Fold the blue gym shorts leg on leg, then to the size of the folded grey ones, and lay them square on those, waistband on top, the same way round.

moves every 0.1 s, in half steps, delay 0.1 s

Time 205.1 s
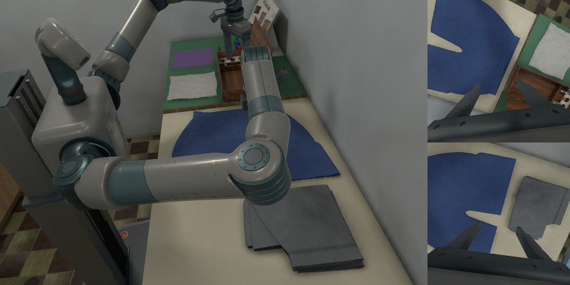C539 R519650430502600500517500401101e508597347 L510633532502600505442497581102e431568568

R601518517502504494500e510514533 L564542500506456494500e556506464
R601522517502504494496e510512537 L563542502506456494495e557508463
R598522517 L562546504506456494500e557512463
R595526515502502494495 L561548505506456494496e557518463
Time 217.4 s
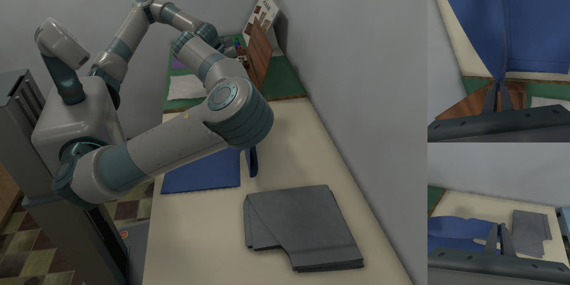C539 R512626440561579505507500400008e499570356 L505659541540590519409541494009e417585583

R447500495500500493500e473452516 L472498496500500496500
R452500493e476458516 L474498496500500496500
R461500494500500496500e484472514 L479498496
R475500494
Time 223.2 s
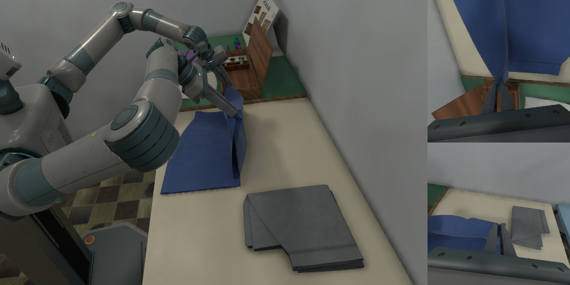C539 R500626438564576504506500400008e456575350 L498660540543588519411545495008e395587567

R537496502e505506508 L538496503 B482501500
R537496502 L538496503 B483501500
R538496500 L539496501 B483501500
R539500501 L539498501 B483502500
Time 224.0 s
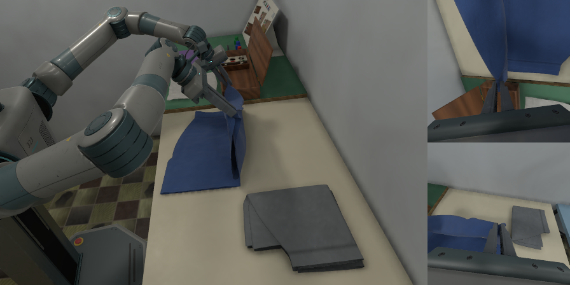C539 R499626438565576504506500400008e443577351 L498660540543588519411545495008e391589559

R533496500 L534496502 B485501500
R532498501 L532498501 B486501500
R532496501 L531496503e530504472 B486501500
R531498500e503506514 L529498502 B487502500
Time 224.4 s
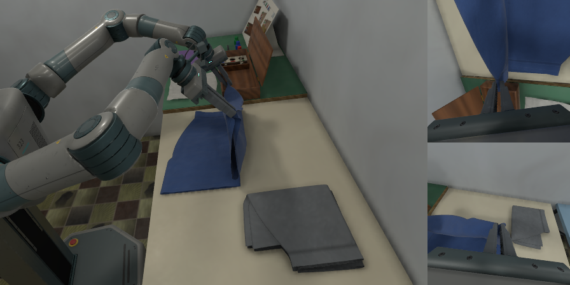C539 R499627438564576504506500400008e437580352 L498660540543588519411545495008e388590553

R529496499e503504514 L529496499 B487502499
R526496500 L528496501 B488501499
R525496502 L526498500 B488501500
R524498499 L526496500 B489501500
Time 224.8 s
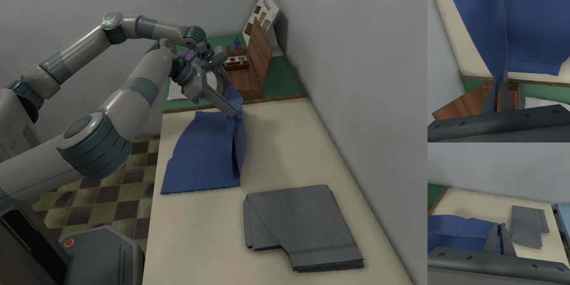C539 R499626438565576504506500400008e432580353 L498660539543588519411545495008e387591550

R523498500 L522496502 B489501500
R521498501 L521496501 B490501500
R519498500 L519496500 B491501500
R519496500 L517498499 B492501500
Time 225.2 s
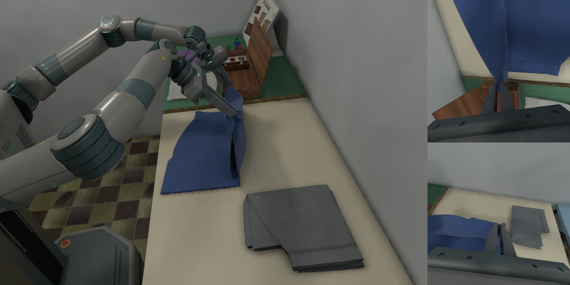C539 R499627438565576504506500400008e429581354 L498660539543588519411545495008e386592546

R517496499 L517498499 B493500500
R514496500 L514498500 B493500500
R513496499 L512496500 B494500500
R510498499 L510496499 B494501500
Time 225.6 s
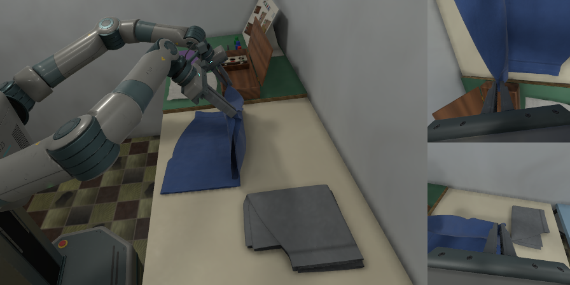C539 R499627438565576504506500400008e426582355 L498660539543588519411545495008e385593543

R507496500 L509496501 B495501500
R507498500 L507498500 B496501500
L506498499
R504498498 L504498498 B498500500
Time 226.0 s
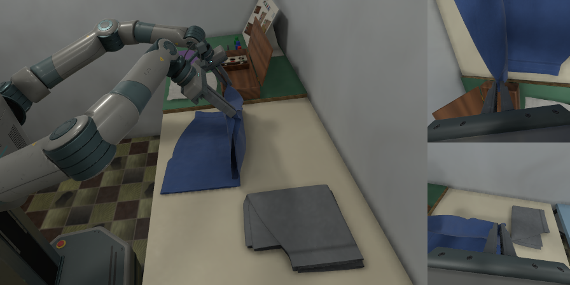C539 R499626438565576504506500400008e424582356 L498660540543588519411545495008e385594541

hold
R499498497
hold
L498496499
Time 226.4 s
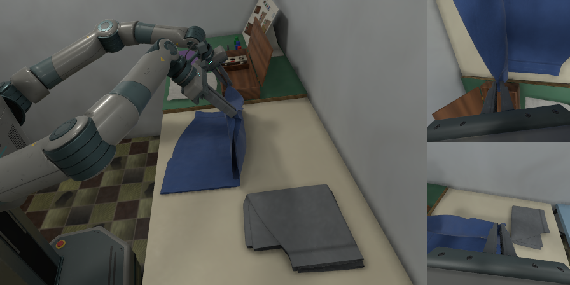C539 R499626438565576504506500400008e423582356 L498660539543588519411545495008e385594541

hold
hold
hold
hold
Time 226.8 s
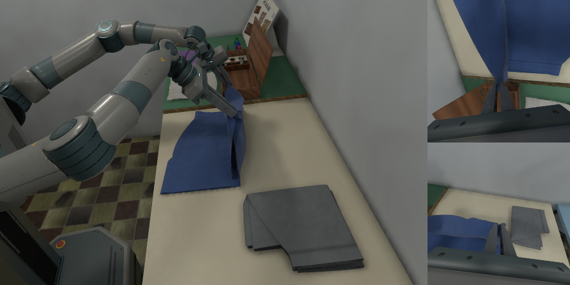C539 R500627438565576504506500400008e424583356 L498660539543588519411545495008e385594541

hold
hold
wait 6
R497502498 L496498500
R497508498499500497500 L494500498499500497500
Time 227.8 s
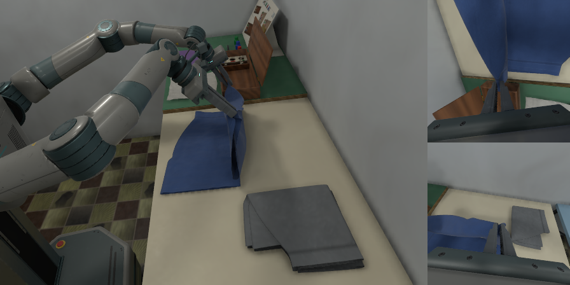C539 R500627438565576504506500400008e424583356 L498660539543588519411545495008e385594541

R494512498500500496500 L491502499500500496500
R489516498502500494500 L488504500500500496500
R485516498502500494500 L487504499502500494500
R481520497500500493500 L484506499502500494500
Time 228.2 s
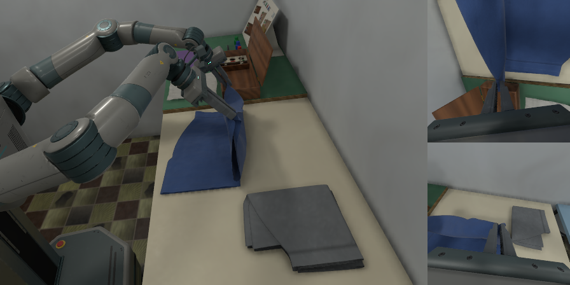C539 R499629438566575504506500400008e424584355 L498660540545587519412547495008e383594543

R474522496501500491500 L481508500500500493500
R467524496501500491500 L477508500500500493500
R454524495501500491500 L471510498500500493500
R444526495501500491500 L466510498500500493500
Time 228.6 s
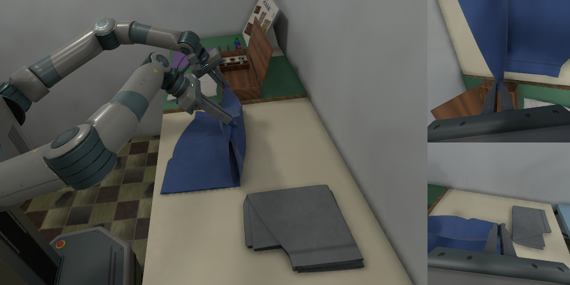C539 R495633437570571505506500400008e424585352 L495662540549585520414550495008e379594547

R438530494499502490500e500506488 L463512498501500491500
R436536493499502490500e502508494 L463514498501500491500
R435542495499500490500e504512498 L462518497501500491500
R435548495501500491500e507520500 L463522495501500491500
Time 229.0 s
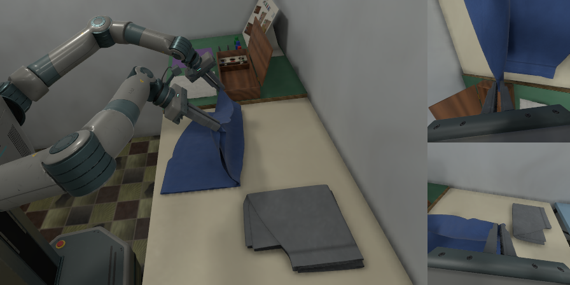C539 R485638437574567504506500400008e424586350 L489664540553582520416555495008e373594553

R433552493502500489500e508522503 L463524498501500491500
R433556493500500488500 L464526496499500490500
R432556495500500488500 L464526496499500490500
R434558496499500490500 L464526497501500491500
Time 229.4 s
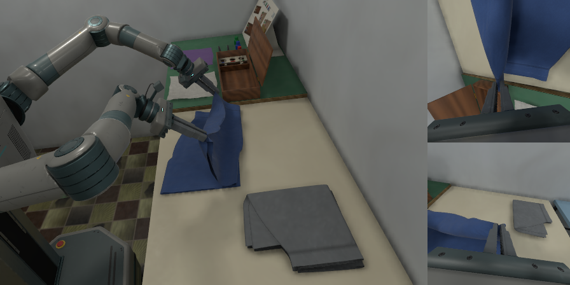C539 R474647436579562505506500400008e425589349 L483669539558579520420560496008e368595559

R435558495501502491500 L466528498501500491500
R440558493500502488500 L471528498501500491500
R442558494500502488500e514544535 L472526499501500491500
R446558496500500488500e512542538 L473524497501500491500
